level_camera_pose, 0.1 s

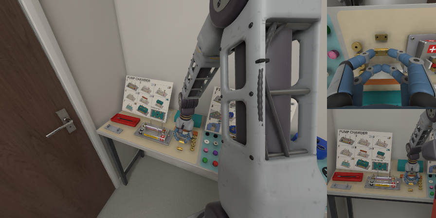R 112 491 450, 0 100 0, -93 0 37, 25, tips 18 -20 146, 18 21 147, -18 6 142, -18 -6 142. Base. Head -18 33. Camera 541, 0 54 84, 100 0 0
R528623363500600500407500537025t500500500i500500500m500500500r500500500 B500500500 E500500

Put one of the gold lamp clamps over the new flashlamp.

R527613363500600500410500544011t500514495i500478492m500494498r500506498 E501500
